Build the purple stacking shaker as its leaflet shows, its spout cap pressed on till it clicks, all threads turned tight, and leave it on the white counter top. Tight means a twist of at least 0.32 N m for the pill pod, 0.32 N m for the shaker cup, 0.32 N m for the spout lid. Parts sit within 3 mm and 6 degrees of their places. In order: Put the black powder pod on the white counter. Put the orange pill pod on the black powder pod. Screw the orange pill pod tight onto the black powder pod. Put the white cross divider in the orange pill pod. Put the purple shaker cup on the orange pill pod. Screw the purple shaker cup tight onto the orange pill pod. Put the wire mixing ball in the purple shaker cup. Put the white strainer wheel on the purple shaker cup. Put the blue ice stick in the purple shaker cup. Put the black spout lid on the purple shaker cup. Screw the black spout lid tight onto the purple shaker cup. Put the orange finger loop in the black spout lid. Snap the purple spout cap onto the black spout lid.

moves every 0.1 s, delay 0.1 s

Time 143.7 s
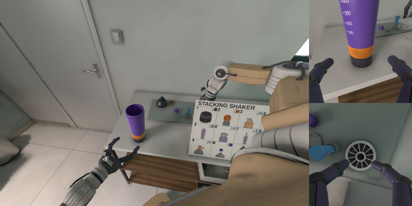C539 R579621378498598517600500509041t500471646i500528646e604536321 L464622318541524588591500458103t500560647i500440647e416610203 E467539

R499516499
R500523499
R500524498
R500521498501500500500
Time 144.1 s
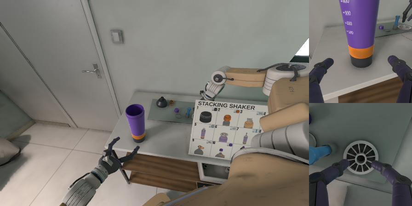C539 R579630378498599517600500509041t500471646i500528646e602539323 L464622318541524588591500458103t500560647i500440647e416610203 E467539

R500512499
R500505498e499506502
R499501498e500506501
hold
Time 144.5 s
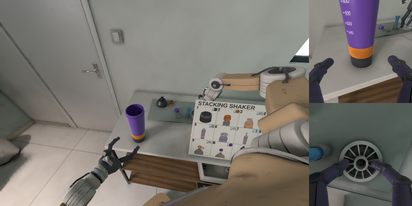C539 R579636378498598517600500509041t500471646i500528646e601541323 L464622318541524588591500458103t500560647i500440647e416610203 E467539

R500498499
Rt500507500i500494500
Rt500513500i500488500
Rt500513500i500488500
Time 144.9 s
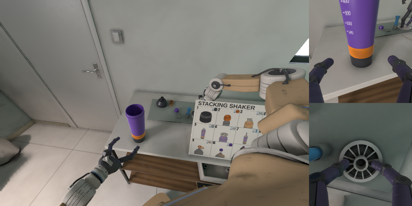C539 R579636378498598518600500509035t500475646i500526647e602541323 L464622318541524588591500458103t500560647i500440647e416610203 E467539

Rt500506500i500490500
Ri500498499
Rt500506497i500493497
Rt500507497i500491497
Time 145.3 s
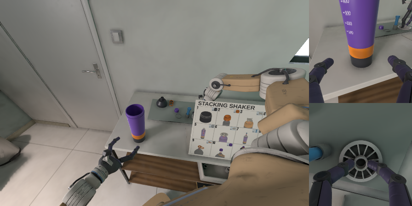C539 R579636378498598518600500509023t500481647i500521647e602541323 L464622318541524588591500458103t500560647i500440647e416610203 E467539

R500497499t500508497i500490497
R500494499
R499488498
R499482498
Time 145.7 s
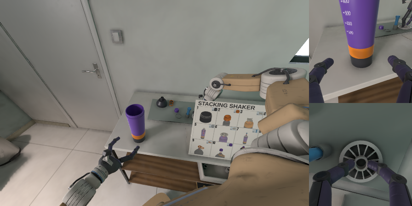C539 R579634378498598518600500509022t500481646i500521647e602540322 L464622318541524588591500458103t500560647i500440647e416610203 E467539

R500477499
R500475499
R499480498
R499487498
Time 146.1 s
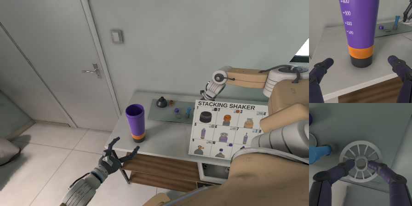C539 R579625378498598518600500509022t500481646i500521647e604538321 L464622318541524588591500457103t500560647i500440647e416610203 E467539

R500493499
hold
hold
R500498498
R499497498
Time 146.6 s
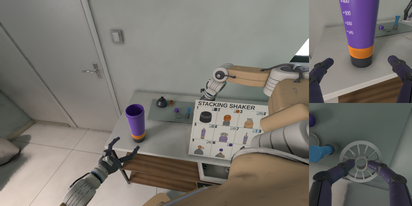C539 R579623378498598518600500509022t500481646i500521647e604538321 L464622318541524588591500458103t500560647i500440647e416610203 E467539

R496492499
R492484501
R485473502501499501500
R478463503502498502500
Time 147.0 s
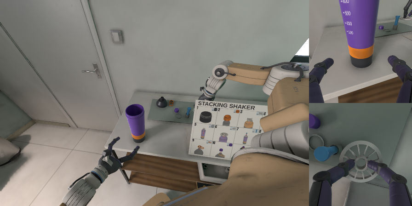C539 R575617379497598518600501510022t500481646i500521647e603536322 L464622318541524588591500458103t500560647i500440647e416610202 E467539

R474456504502497502500
R472453504501497502500e484475508
R471453504501496502500e481468507
R471454504502496502500e481469505
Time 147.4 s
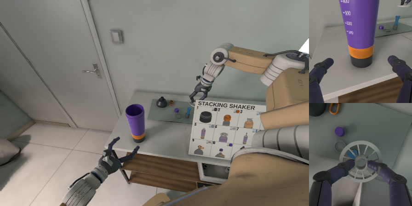C539 R563598382493598521599504515022t500481646i500521647e598526324 L464622318541524588591500458103t500560647i500440647e416610202 E467539

R469454504502497502500e479470504
R468455503502497503500e477468502
R468456502502496502500e475470501
R466456501502495502500e473470499
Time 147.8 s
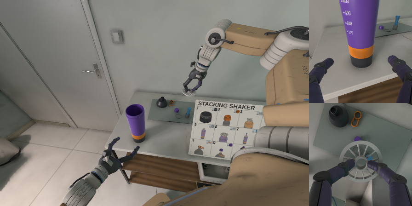C539 R549578384489596524598507520022t500481646i500521647e588513325 L464622318541524588591500458103t500560647i500440647e416610203 E467539

R465459500502495502500e473473498
R464461500503495502500e472474496
R462463498503495502500e470475495
R461464496503494502500
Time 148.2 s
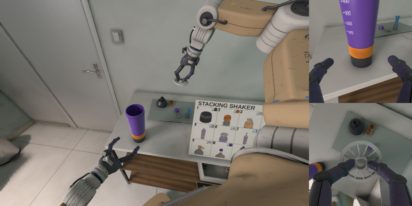C539 R534562385484595526596509528022t500481646i500521647e576501323 L464622318541524588591500458103t500560647i500440647e417610203 E467539

R459468494503493502500
R458474491502493502500
R457480488502493501500
R456486485503492500500
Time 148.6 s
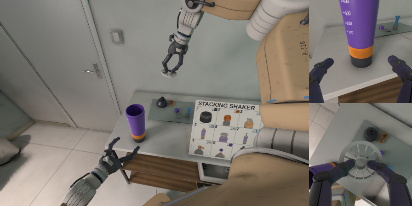C539 R515550382479594528592509538022t500481646i500521647e564494321 L464622318541524588591500458103t500560647i500440647e417610203 E467539

R457495480502491500500
R457502476501490499500
R459508472501490498500
R461514468500490497500
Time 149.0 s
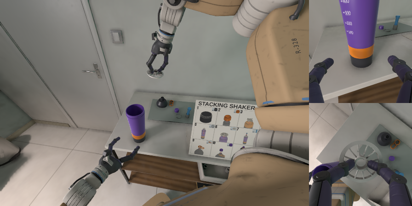C539 R496551372477594527586506551022t500481646i500521647e554493321 L464622318541524588591500458103t500560647i500440647e417610203 E467539

R467518466499490497500
R471521464498489496500
R475521462497490495500
R478521459496490494500e478502496
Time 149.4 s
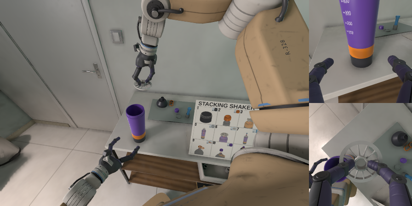C539 R482560357480596521577502564022t500481646i500521647e546494321 L464622318541524588591500458103t500560647i500440647e417610203 E467539

R481518460495490494500e479497492
R485517463495491494500e479498492
R491515473497494496500
R496514484498496498500
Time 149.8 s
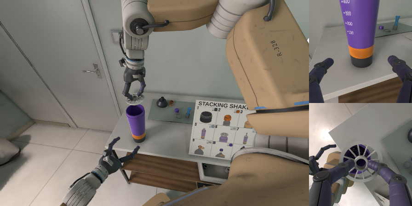C539 R476569342486598514568499573022t500481646i500521647e539494318 L464622318541524588591500458103t500560647i500440647e417610203 E467539

R499511493498498499500
R500507497
hold
hold
